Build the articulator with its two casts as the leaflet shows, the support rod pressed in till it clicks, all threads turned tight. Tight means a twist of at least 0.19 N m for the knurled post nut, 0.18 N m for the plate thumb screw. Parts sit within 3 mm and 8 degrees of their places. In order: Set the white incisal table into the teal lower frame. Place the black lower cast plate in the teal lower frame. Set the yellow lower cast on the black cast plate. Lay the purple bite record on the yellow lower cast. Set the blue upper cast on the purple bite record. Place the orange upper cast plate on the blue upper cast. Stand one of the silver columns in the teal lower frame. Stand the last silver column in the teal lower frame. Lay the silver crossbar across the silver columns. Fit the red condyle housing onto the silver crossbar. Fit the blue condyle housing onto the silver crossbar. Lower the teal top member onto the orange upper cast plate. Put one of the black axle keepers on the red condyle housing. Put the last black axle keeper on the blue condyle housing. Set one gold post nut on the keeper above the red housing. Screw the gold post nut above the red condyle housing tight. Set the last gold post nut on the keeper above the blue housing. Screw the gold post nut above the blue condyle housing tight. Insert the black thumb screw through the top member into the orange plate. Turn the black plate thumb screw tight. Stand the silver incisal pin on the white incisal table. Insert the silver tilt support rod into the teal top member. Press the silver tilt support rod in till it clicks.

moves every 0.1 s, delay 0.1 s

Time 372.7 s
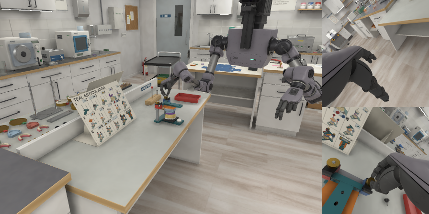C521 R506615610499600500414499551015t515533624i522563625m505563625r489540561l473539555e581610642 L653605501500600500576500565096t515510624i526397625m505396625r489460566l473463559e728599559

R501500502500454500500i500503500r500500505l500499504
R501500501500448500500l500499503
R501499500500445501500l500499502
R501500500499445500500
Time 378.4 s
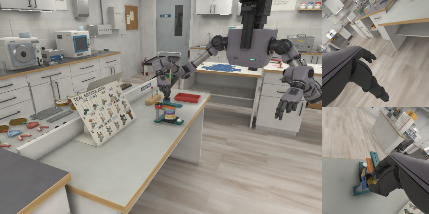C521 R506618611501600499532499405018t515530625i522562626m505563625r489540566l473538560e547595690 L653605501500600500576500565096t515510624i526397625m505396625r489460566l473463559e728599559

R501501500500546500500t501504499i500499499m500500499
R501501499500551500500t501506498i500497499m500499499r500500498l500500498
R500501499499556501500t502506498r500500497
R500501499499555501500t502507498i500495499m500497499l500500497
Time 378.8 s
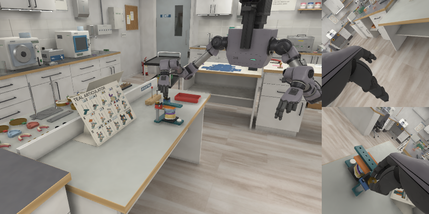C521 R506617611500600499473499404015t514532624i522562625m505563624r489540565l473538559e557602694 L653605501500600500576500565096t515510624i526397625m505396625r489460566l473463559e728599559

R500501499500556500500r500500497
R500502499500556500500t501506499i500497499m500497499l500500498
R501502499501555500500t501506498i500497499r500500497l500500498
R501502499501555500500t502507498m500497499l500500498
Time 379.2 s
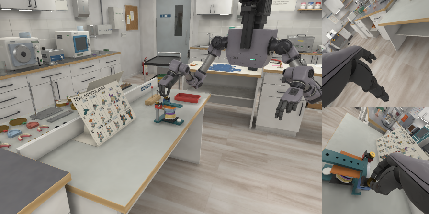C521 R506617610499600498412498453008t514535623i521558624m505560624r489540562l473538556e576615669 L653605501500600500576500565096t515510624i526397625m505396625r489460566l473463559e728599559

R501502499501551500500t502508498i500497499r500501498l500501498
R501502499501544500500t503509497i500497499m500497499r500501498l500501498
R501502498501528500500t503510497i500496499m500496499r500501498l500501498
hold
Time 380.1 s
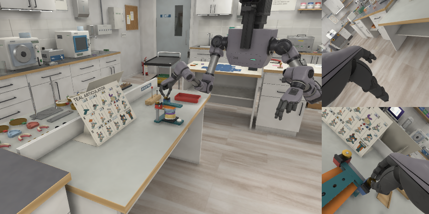C521 R506617610499600500402499521008t513536623i521559625m505561625r488542557l472540551e583613650 L653605501500600500576500565096t515510624i526397625m505396625r489460566l473463559e728599559

R501494499500481500500t502488502i501511501m500508501r500497507l500500506
R500497500500462500500m500509501r500498507l500499505
R500500502500448500500r500499505l500499504
R500499501500442500500l500498503
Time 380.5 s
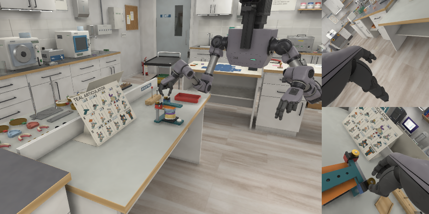C521 R506616610498600500403498476029t515525625i522569625m505569625r489539565l473539558e579615662 L653605501500600500576500565096t515510624i526397625m505396625r489460566l473463559e728599559

R501499500500438500500
R501499501500438500500
R502500501499443499500
R501500501499452498500
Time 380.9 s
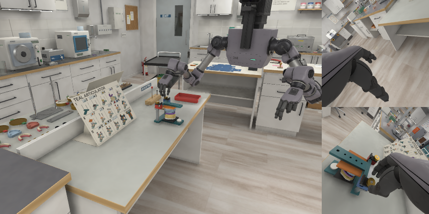C521 R506616610498600500455499411030t515524625i522569626m505570625r489540566l473537560e559605691 L653605501499600500576500565096t515510624i526397625m505396625r489460566l473463559e728599559

R501504501499470499500
R500508500498489499500
R501511500499498499500
R499508500
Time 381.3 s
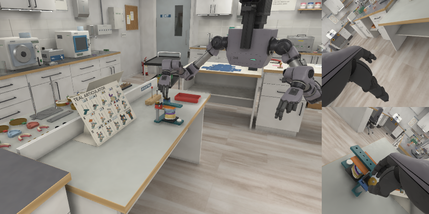C521 R507619610500600499480498402030t515524625i522569626m505570625r489540566l473537560e554600697 L653605501500600500576500565096t515510624i526397625m505396625r489460566l473463559e728599559

R499504500
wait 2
R500500500
Rt500504500i500498500m500499500
Rt500507500i499494500m500495500
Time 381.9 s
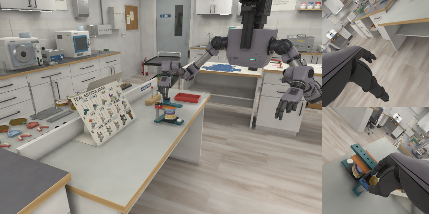C521 R507619610500600498480498402028t515526625i522569626m505570625r489540566l473537560e555600697 L653605501500600500576500565096t515510624i526397625m505396625r489460566l473463559e728599559

Rm500492500
R500500500500501500500t500501500i499494500
Ri499495500m500495500
R500500499500501500500t501511497i500495498m500498498
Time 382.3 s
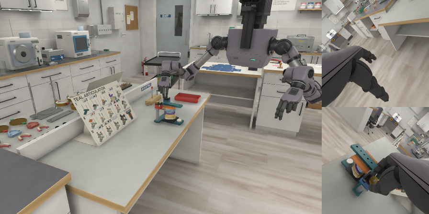C521 R507619610500600498479498402022t514527625i522563626m505564626r489540566l473537560e555600697 L653605501500600500576500565096t515510624i526397625m505396625r489460566l473463559e728599559

R500500500500504500500t503527491i499490496m500492496r500501498l500500498
R500500500500518500500t505539483i499484493m500486493r500500497
R499500499500534500500t505540481i499482493m500483492l500500497
R499500498500546501500i498481493r500500497
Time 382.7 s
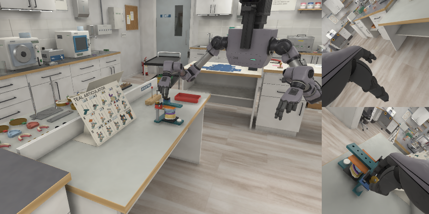C521 R507620610500600498449499414016t513531624i522561625m505564625r489540563l473537557e560605693 L653605501500600500576500565096t515510624i526397625m505396625r489460566l473463559e728599559

R497499499500552501500t506537482m500482492r500500497l500500498
R498499500500551500500i499484494l500500498
R498499501501545500500t509537482r500500497l500500498
R498499501502528501500
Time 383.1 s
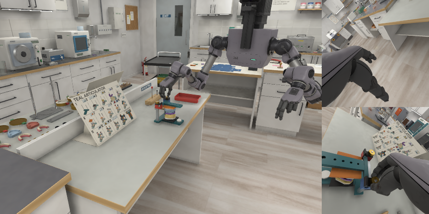C521 R507620609500600498409499458016t510532624i522560625m505565625r489540560l473537555e577615670 L653605500500600500576500566096t515510624i526397625m505396625r489460566l473463559e728599559

Rt510535484i499487494r500501497l500501498
Rt511533485i499488495m500481491l500501498
Rm500482491r500501498l500501498
Rt508525491i499491497m500486494
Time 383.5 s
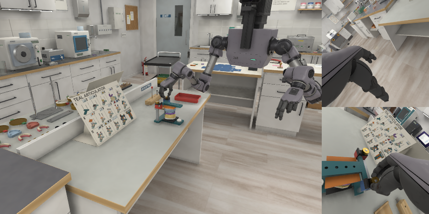C521 R507620609499600499406498467016t512532624i522560624m505565625r488541557l473538552e579616665 L653605501500600500576500565096t515510624i526397625m505396625r489460566l473463559e728599559

R499499503500501500500t502509498i500497499m500495499r500500501l500500501
Rt498500500i500500499m500500501
Rt499500500i500501500m500501500
Rt499500500
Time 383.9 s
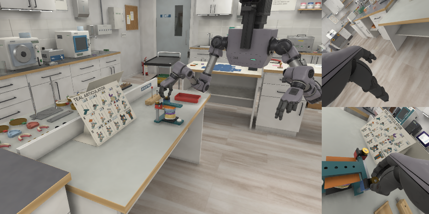C521 R507619610499600499405498468020t511529625i522563625m505567626r488541558l473538554e579616666 L653605501500600500576500565096t515510624i526397625m505396625r489460566l473463559e728599559

Rt499500499m500501499
Rt499498499i500501499m500503499
Rt501493499i501506500m500507500r500499502l500499502
Rt503492500i501508500m500505500r500499505l500499504
Rt503496500i501508500m500502500r500499506l500500504
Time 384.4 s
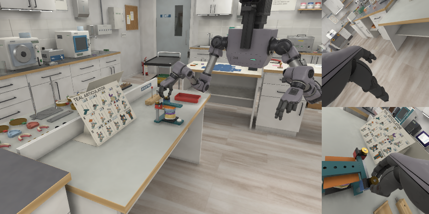C521 R506619610499600499405498468028t511525624i522566625m505572625r489540559l473538555e579616666 L653605501500600500576500565096t515510624i526397625m505396625r489460566l473463559e728599559

R500499500t503500501i500503501m500498500r500500505l500500503
R500489500i500500501m500497500r500500503l500500502
R500478500
R499473499r500500501l500500501
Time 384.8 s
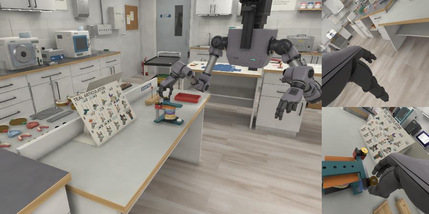C521 R506616610499600499405498468032t515523625i523571626m505571625r489540565l473537559e577615664 L653605501500600500576500565096t515510624i526397625m505396625r489460566l473463559e728599559

R499476499i500499500
R500485500
hold
hold
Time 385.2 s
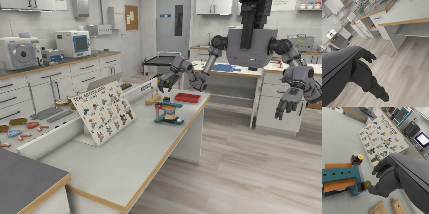C521 R506608610499600499405498468031t515524625i523570626m505570625r489540566l473537559e574613662 L653605501500600500576500565096t515510624i526397625m505396625r489460566l473463559e728599559

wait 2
R500499500t500496501i500505501m500496498
Rt500486501i502517502m500483486
Rt500473500i503528500m500474467
Rt501469498i503529498m500480461
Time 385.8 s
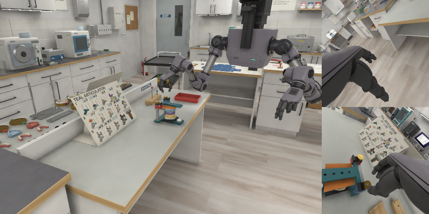C521 R506608610499600499405498468043t515511626i524586628m505553610r489540566l473537559e574613662 L653605501500600500576500565096t515510624i526397625m505396625r489460566l473463559e728599559

Rt501477497m500491469
Rt500488497m500499480
Rt500496499m500499490
Rm500500495
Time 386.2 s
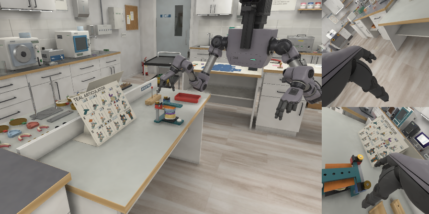C521 R506608610499600499405498468071t515488623i526604625m505544576r489540566l473537559e574613662 L653605501500600500576500565096t515510624i526397625m505396625r489460566l473463559e728599559

hold
B498501496
B491503484
B480506466
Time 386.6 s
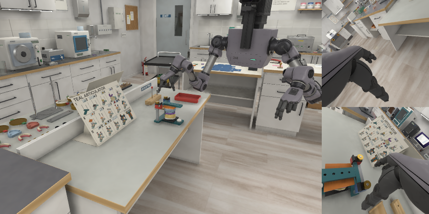C521 R506608611499600499405498469071t515488623i526605625m505544575r489540566l473537559e575613664 L652605501500600500576500565096t515510624i526397625m505396625r489460566l473463559e727599558

B469509449
B463511438
B462512437
B465511442
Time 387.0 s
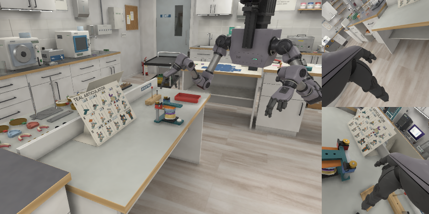C521 R514608642499600499401499483071t515488623i526605625m505544575r489540566l473537559e591613685 L642605511500600500585500553096t515510624i526397625m505396625r489460566l473463559e724599556

B473509456
R499500499 B484505473
hold
hold
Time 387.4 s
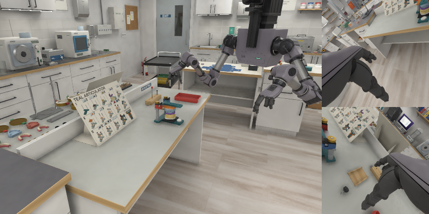C521 R523608664498600499400498494071t515488623i526605625m505544575r489540566l473537559e602613695 L635605519500600500590500543096t515510624i526397625m505396625r489460566l473463559e722599555

hold
hold
hold
hold
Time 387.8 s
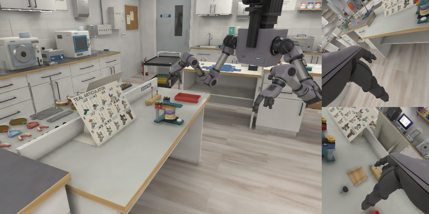C521 R522608663499600500400498494071t515488623i526605625m505544575r489540566l473537559e601613694 L635605518500600500590500543096t515510624i526397625m505396625r489460566l473463559e722599555

R498509496500494496500t500503501i500494501
R495519492501488492500t500506501i499491501
R493530488501482488500t500509501i499489500
R493537485500477485500t500511501i499490500
